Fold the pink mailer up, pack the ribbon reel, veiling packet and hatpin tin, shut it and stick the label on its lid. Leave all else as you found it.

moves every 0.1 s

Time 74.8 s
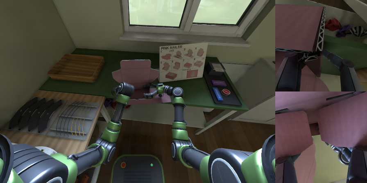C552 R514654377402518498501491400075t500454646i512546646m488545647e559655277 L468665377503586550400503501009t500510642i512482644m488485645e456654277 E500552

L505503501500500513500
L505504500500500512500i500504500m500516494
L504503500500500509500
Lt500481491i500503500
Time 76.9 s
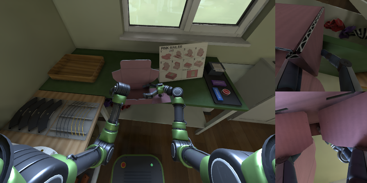C552 R514654377402518498501491400075t500454646i512547646m488545647e559655276 L467665377512585551401514501004t500506642i512485644m488486647e454655276 E500552

L501499500500500504500
L503500501499500509500i500508497m500520491
L504501501499500513500t500483491i500509496m500522490
L505502501499500515500
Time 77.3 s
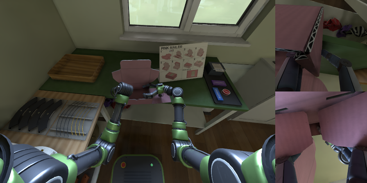C552 R514654377402518498501491400075t500454646i512547646m488545647e559655277 L467665377504586550400505501004t500507643i512485644m488487646e455655277 E500552

L505503501499500515500
L504504500500500513500m500520492
L503503500500500509500
hold
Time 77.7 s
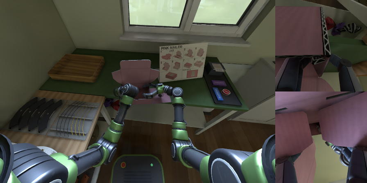C552 R513654377402517498501491400075t500454646i512547646m488545647e559655277 L468666377493586551400491501004t500508644i512485644m488488646e457654277 E500552

L502503500
Li500508497m500517493
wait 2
L502502500t500490496i500504499m500509497
L502500500t500500501i500501500m500501500
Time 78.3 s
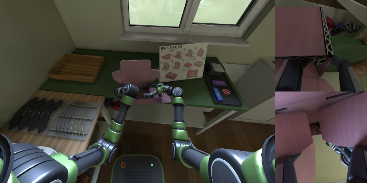C552 R513654377402517497501491400075t500454646i512547646m488545647e559655277 L468665377492586551400490501005t500508644i512485644m488488646e458654277 E500552

L502498500t500501500i500499500m500499500
L501495500t500502499i500497500m500497500
L501482499t500502499i500496500m500496500
L500466498t500510500i500491501m500492500
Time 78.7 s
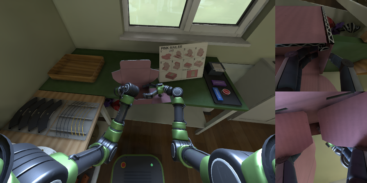C552 R513654377402518498501491400075t500454646i512547646m488545647e559655276 L468662377492586550400490501012t500513644i512482644m488485646e458654278 E500552

L496452502501500495500t500513500m500492500
L490448507502501491500t500511501i500496502
L485458510503501487500t500505500i500500501
L483473510503501486500t500501500i500502501
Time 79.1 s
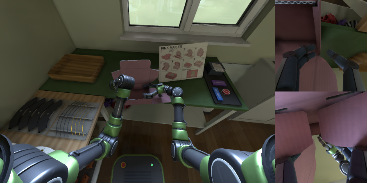C552 R513654377402517498501491400075t500454646i512547646m488545647e558655277 L466649378499586552400498502030t500524645i512476646m488478646e459652284 E500552

L487492507502501490500t500500501i500501501
L493505504
L498513501
L500515500500500499500
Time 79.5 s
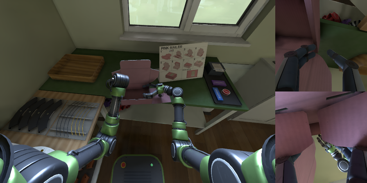C552 R513654377402518498501491400075t500454646i512547646m488545647e559655276 L463648380507584553400507502030t500524646i512477647m488478646e456652285 E500552

L500514500
L500514500
L499516500
L499517500
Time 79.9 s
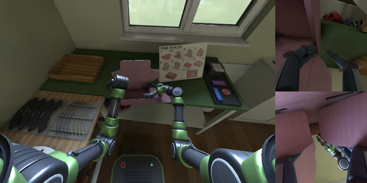C552 R513654377402517497501491400075t500454646i512546647m488545647e558655277 L463650381508583554400508502029t500524646i512478645m488478646e455652284 E500552

hold
L499514500i500499503
L499509500
L499503500i500499504
L499502500
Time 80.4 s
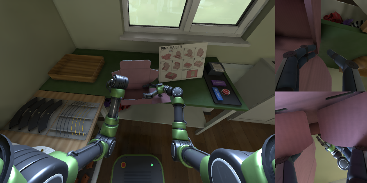C552 R513654377402517497501491400075t500454646i512546647m488545647e558655277 L463650381509584554400509502029t500524646i512478645m488478646e455652284 E500552

hold
R498511498 Li500499502
hold
Li500498502
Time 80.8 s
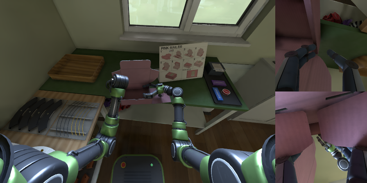C552 R513654377402517497501491400075t500454646i512546647m488545647e558655277 L463649380508584553400508502029t500524646i512478647m488478646e456652284 E500552

hold
R499508498t500498500i500501500m500502500 L500500501i500498501
R501501498t500495500i500504500m500505500 L500490501
R504493499t500491500i500508500m500509500 L495488503501497495500
R509485499t500491500i500509500m500509500 L487493505504493485500i500499499
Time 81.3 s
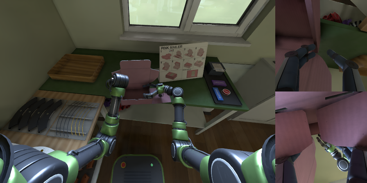C552 R514654377402517497501491400079t500452646i512548647m488548647e559655276 L463648380508584553400508502030t500524646i512477648m488478646e456651285 E500552

R517479495495501506500t500491499i500508500 L480503506506488475500i500501499
R525477487487504511500i500504500 L477510506507485469500i500501499
R530480480478508514500t500499500i500501500 L478512506506483467500
R532486477473510516500 L481513505504482466500
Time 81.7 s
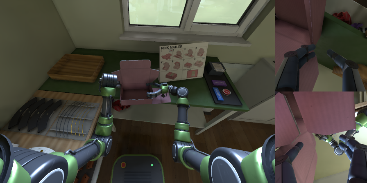C552 R521647373400508499499480402097t500442645i512556647m488555647e560656273 L457649382524575561408538490030t500524646i512477647m488478646e450653282 E500552

R532492477471511515500 L483513505502481466500
R531498477470510514500 L485512505501481466500
R528502478469510513500 L487511505499480467500
R526506478468510512500 L489509504498480468500
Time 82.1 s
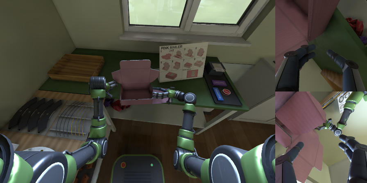C552 R531645366401493512493448415095t500443646i512556647m488555647e560658264 L453653384537563569433569473030t500524646i512477647m488478646e445654279 E500552

R523509477468510512500 L492506504497479468500
R521511476468510512500 L494505504496478468500
R519513476469509512500 L496503505495478469500
R518513476469509511500 L497501505494477470500
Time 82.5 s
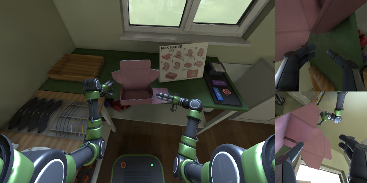C552 R537647360404488525493424436095t500443646i512556647m488555647e558659256 L451654386540553575464584460030t500524646i512477647m488478646e442655278 E500552

R517514476469509511500 L499499504493477471500
R517515476468510511500 L500498503491476471500
R517517479469511512500 L502496501490476472500
R516520483469511512500 L503494499489475472500
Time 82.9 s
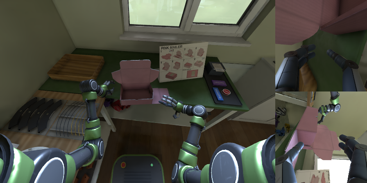C552 R543652353409487540499406467095t500443646i512556647m488555647e555659249 L450654388535547581504586449030t500524646i512477647m488478646e441655277 E500552

R514523490471511512500 L505492497488475474500
R513525498473510511500 L506490496486475475500
R510522502479508509500 L509488493485474476500
R506514503487505506500 L511487491484474477500
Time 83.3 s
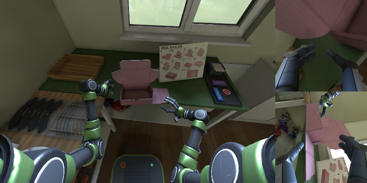C552 R548660351417491555511401501095t500443646i512556647m488555647e554659246 L452651387525550583547569445030t500524646i512477647m488478646e441655277 E500552

L516486488483473479500
L521485487482472481500
L529485487480472483500
L536488488479471484500
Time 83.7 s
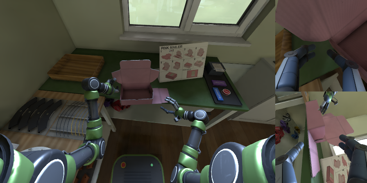C552 R549662352419492558514401505095t500443646i512556647m488555647e554659247 L457647384514560579573548451030t500524646i512477647m488478646e443654279 E500552

L543492488478471486500
L547498489478471487500
L549504489478471488500
L549512490477471489500
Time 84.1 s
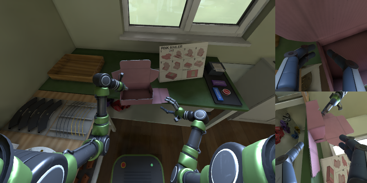C552 R549662352419492557513401505095t500443646i512556647m488555647e554659247 L472646380499578562593523472030t500524646i512477647m488478646e448652284 E500552

L545520491477471489500
L539528492476471489500
L529535493480476491500
L517541495
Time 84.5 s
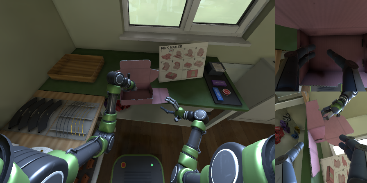C552 R549662352419492557513401505095t500443646i512556647m488555647e554659247 L485654377493592539600508499030t500524646i512477647m488478646e454651287 E500552

L507540497494493497500
L501535498
L499526499
L499518499
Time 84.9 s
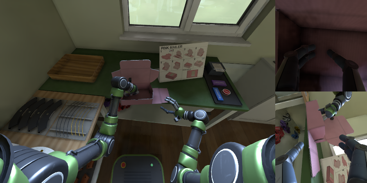C552 R549662352419492557513401505095t500443646i512556647m488555647e554659247 L487666377493594533600506505030t500524646i512477647m488478646e454652283 E500552

L499512499
hold
R500500500 L500506499500500500500m500500501
hold
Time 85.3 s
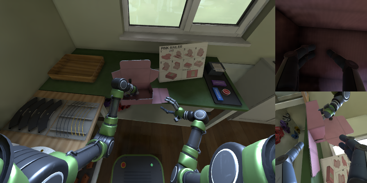C552 R549662352419492557513401505095t500443646i512556647m488555647e554659247 L487667377493594534600505505029t500523646i512477647m488477646e453653283 E500552

L499506499
hold
hold
Lm500501502
Lt500500499
R500498499
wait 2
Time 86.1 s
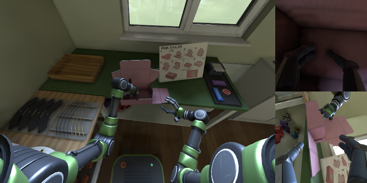C552 R549662352419492557513401505095t500443646i512556647m488555647e554659247 L487667377492594534600506505029t500523645i512477647m488478646e454653283 E500552

Lt500500501
hold
R499500500 Lm500499503
R499500499 L500506498
R499500496 L500506492
R500500492 L500507486
R500499490 L500507482m500498502
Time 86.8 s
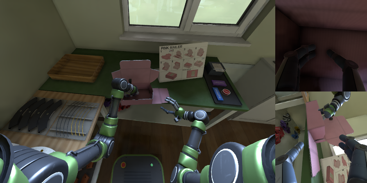C552 R549662351419492557513401505095t500443646i512556647m488555647e553659246 L487667376492594534600506505029t500523646i512477647m488478647e453653282 E500552

R500499490 L500507481
L500507486
hold
L500507499m500497501
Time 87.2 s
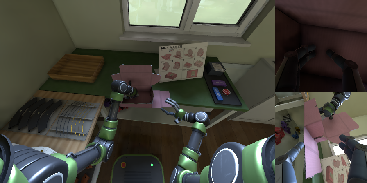C552 R549662349419492557513401505096t500443646i512556647m488555647e552659245 L487667372493594534600506505028t500523645i512477647m488478648e453654279 E500552

L499507503t500501500m500497500
L499507504t500502500
Lm500498500
Lt500503501
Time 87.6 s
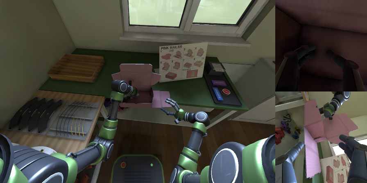C552 R549662349419492557513401505096t500443646i512556647m488555647e552659245 L487667373493594534600506505028t500522645i512477647m488477646e453654280 E500552

R500500500
hold
hold
Lt500503501m500498502
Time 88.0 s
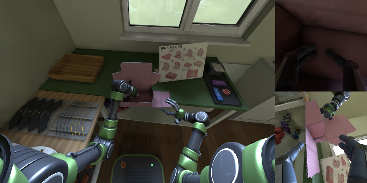C552 R549662349419492557513401505096t500443646i512556647m488555647e552659245 L487667373493594533600506505029t500523645i512477647m488477646e453654280 E500552

Lt500503502
hold
Lm500498503
Lt500504501
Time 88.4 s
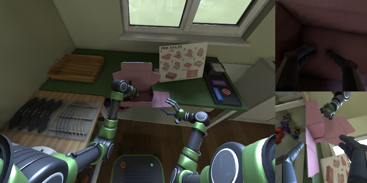C552 R549662349419492557513401505096t500443646i512556647m488555647e552659245 L487667373493594533600506505029t500523646i512477647m488477646e453654280 E500552

hold
hold
hold
hold
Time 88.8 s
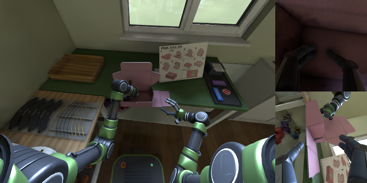C552 R549662349419492557513401505096t500443646i512556647m488555647e552659245 L487667373493594534600506505029t500524646i512477647m488479646e453654280 E500552

R494508496496503500500
R489514495493506501500
R489514506491508502500 Lm500496503
R493506520492508502500
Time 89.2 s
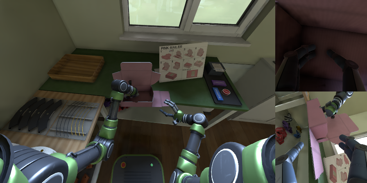C552 R547664348421494561514401509096t500443646i512556647m488555647e551659242 L487667373493594534600506505029t500524646i512477647m488479646e453654280 E500552

R499492526493507501500 Lm500495502
R501480523495505501500
R499468515496504501500
R494460509 Lm500495502
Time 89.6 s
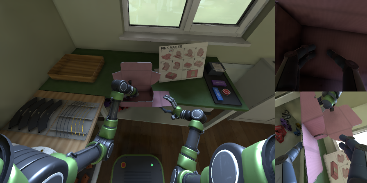C552 R547661356426498567517403516096t500443646i512556647m488555647e553659246 L487667373493594534600506505029t500524646i512477647m488478646e453654280 E500552

R486457505498502501500
R478458504 Lt500502500m500494503
R469464503
R464473503t500504500
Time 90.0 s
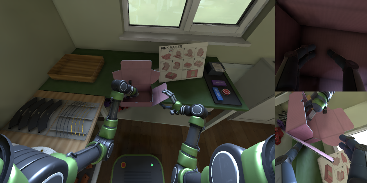C552 R543649357427499568518403517099t500440645i512556647m488555647e554659247 L487667373493594534600506505030t500524646i512477647m488478646e453654280 E500552

R470490502t500505500
R479507500
R488522499500501498500t500504501
R492529499500501494500 Lt500501500
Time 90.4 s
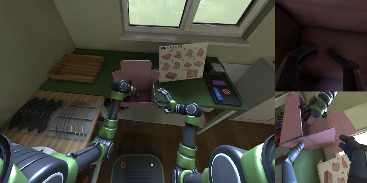C552 R534647358427499569517403517093t500446645i512556647m488555647e554659245 L487667373493594534600506505030t500524645i512477647m488478647e453654280 E500552

R492524499500500488500
R490515500500499483500t500498500
R489507500499499480500t500496500 Lt500502501
R488503500500499479500t500495500
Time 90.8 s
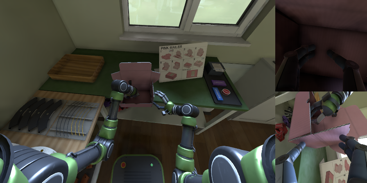C552 R531653358428511568502401517091t500448646i512556647m488555647e554659244 L487667373493594534600505506030t500524645i512477647m488477647e453654280 E500552

R491502500500500484500t500495500
R494501500500500491500t500495499i500499500
hold
Rt500499499 Lm500496501
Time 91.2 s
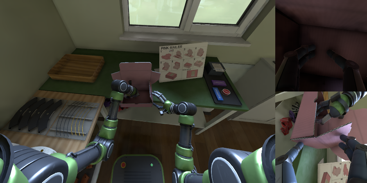C552 R529654358430520568489402517097t500442645i512557647m488555647e554659245 L487667373493594534600505505030t500524645i512477647m488477647e453654280 E500552

Rt500501500i500497500
Lt500501502
R500500501 L498507502
R500500504i500497500 L498507506t500502502
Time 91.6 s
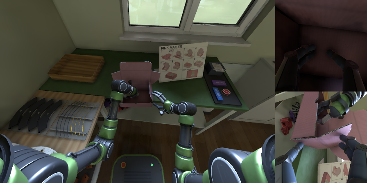C552 R529654358430520568489402517096t500443645i512556646m488555647e554659245 L487667373494594534600505505030t500523645i512477647m488477647e453654280 E500552

R499500507 L498507510
R499500510 L498507513
R499501511 L498507514
R499501510 L498507513t500502500
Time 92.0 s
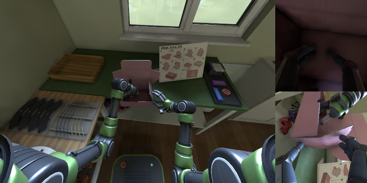C552 R529654361430520568489402517096t500443645i512555646m488555647e555659248 L487667376493594534600505505030t500524646i512477647m488476646e453653283 E500552

R499501507i500498501 L498507509m500498501
R499500504 Lm500498502
Lm500499502
Lt500501500
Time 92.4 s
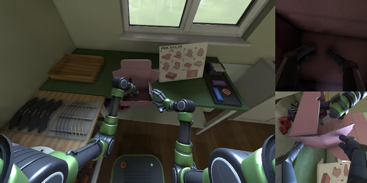C552 R529654362430520568489402517096t500443645i512555647m488555647e555659249 L487667379493594534600506505031t500525646i512477647m488477646e454652284 E500552

L499507501
hold
R499500500500500498500t500504500i500495500m500496500
R495500498501498493500t500505500m500495500 Lm500499502
R490500497502497486500t500505500
R488498500503495481500t500505500i500495500m500495500 Lt500499500
